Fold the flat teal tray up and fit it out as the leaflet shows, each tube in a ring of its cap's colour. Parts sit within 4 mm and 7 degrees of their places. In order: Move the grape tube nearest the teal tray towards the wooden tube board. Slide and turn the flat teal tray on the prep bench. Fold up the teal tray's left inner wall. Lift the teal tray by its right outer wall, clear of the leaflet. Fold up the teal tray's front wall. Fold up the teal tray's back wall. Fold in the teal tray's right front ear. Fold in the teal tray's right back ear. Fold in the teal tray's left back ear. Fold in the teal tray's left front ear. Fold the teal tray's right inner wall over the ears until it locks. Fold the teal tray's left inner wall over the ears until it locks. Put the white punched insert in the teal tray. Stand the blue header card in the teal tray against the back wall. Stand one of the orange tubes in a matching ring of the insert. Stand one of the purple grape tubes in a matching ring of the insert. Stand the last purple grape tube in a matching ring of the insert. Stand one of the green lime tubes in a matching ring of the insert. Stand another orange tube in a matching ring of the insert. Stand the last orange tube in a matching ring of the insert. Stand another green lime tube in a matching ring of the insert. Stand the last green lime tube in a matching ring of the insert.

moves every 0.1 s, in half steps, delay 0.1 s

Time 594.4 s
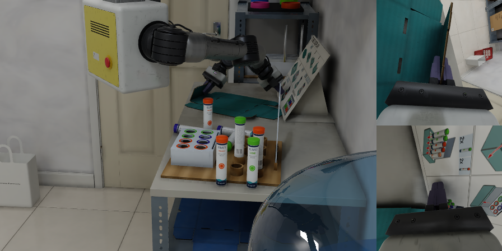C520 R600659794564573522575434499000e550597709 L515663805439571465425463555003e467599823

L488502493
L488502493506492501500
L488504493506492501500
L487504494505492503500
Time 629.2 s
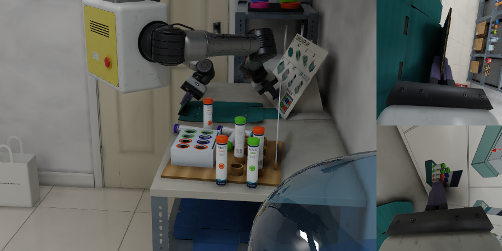C520 R592659779564574521576435499000e563589696 L494663762449564443418444510003e454602828

hold
hold
hold
hold
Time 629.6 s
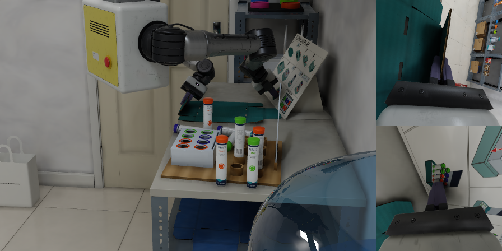C520 R592659779564574521576435499000e563589696 L494663762449564443418443510003e454602828

hold
hold
hold
hold
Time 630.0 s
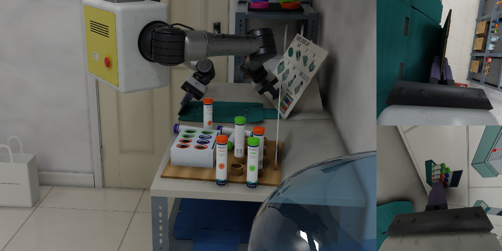C520 R592659779564574521576435499000e563589696 L494663762449564443418444510003e454602828

hold
L489504491501500506500
hold
R530510497505496496500 L493502493
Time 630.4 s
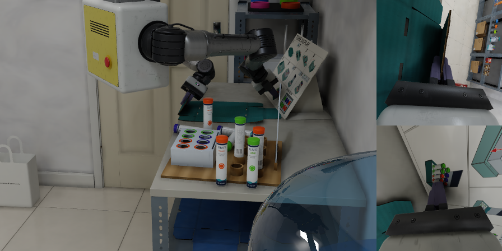C520 R592659779564574521576435499000e563589696 L494663762449564443418444510003e454602828

R512504500510488499500 L498502496501502506500
R493500507512482503500 L503504499501502506500
R479496522512482503500 L503502499
R471496543512484503500
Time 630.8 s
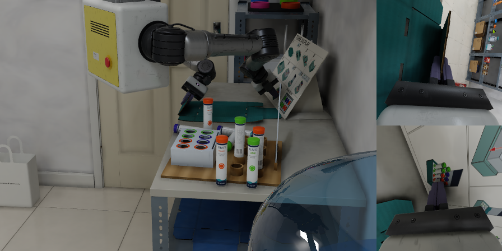C520 R591658780561574529577436501000e564589693 L494663762447563444420441510003e455603828

R476498570508490503500
R487500579e449516563
R495502572
R505504553
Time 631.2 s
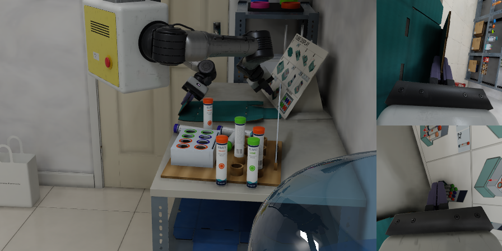C520 R587658795558573536578437503000e555592704 L495663763447563444420441511003e455603828

R519510523
R522512502
R517508496 L496502500
L492502497
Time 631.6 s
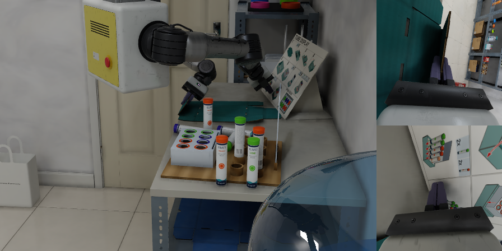C520 R589659800558573536578437503000e552595708 L494663763447563444419442511003e455603828

L488502497
L485502498
hold
hold
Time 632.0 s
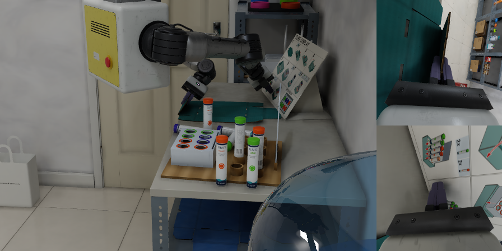C520 R589659800558573536578437503000e552595708 L494663763448564444418443511003e454602828

hold
hold
hold
L486504496
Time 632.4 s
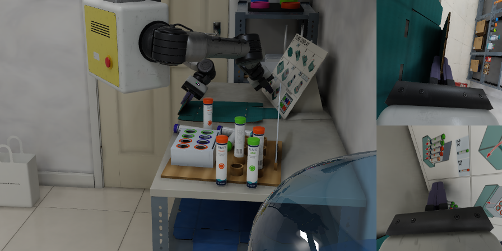C520 R589659800558573536578437502000e552595708 L494663763448564444418443512003e454603828

L484504495
hold
L484504492
L484504492
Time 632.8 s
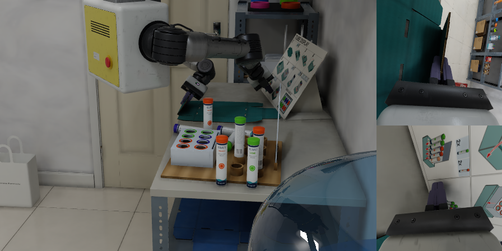C520 R589659800558573536578437502000e552595708 L494663763448564444418443511003e453603828

L483504494
L483504494
L481504493
hold
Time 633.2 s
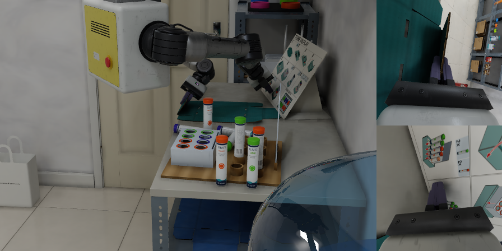C520 R588659800558573536578437502000e552595708 L493663763448564444418444511003e453602829

hold
L484504492500498507500
hold
hold
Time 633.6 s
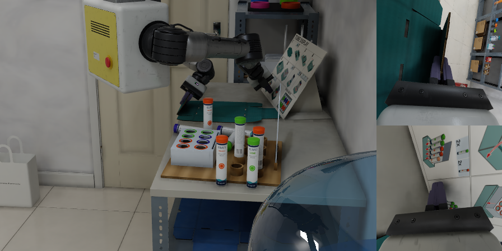C520 R588659800558573536578437502000e552595708 L493663763448564444418443511003e453603829

hold
L484504492
L482504491
hold
L479506492
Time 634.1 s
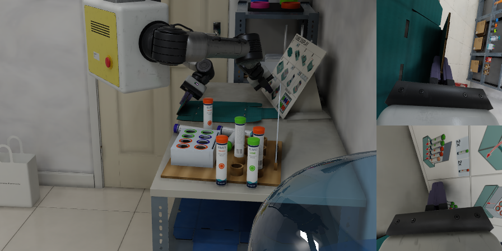C520 R588659800558573536578437502000e552595708 L493663763448564444418444511003e452602829

hold
L480504490
L480504490
L480506490
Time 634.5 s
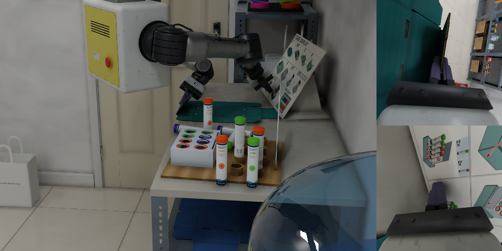C520 R588659800558573536578437502000e552595708 L492663763448564443418444511003e452603829

L480506490503498507500
hold
hold
hold
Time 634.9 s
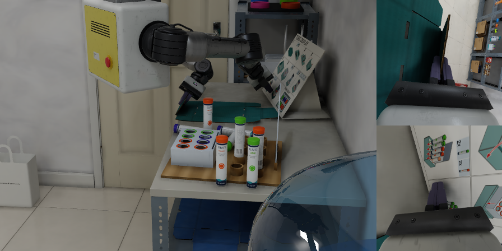C520 R589658800558573536578437502000e552595708 L492663762448564443418444511003e452603829

hold
hold
hold
L483506494
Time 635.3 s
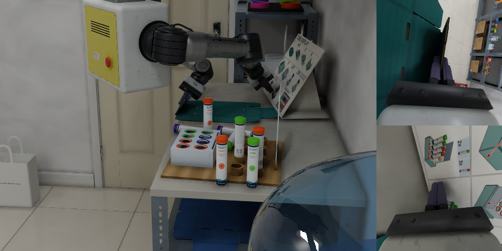C520 R589658800558573536578437502000e552595708 L492663762448564444418444511003e452603829

L481506493500496507500
L482506491
hold
L480508490
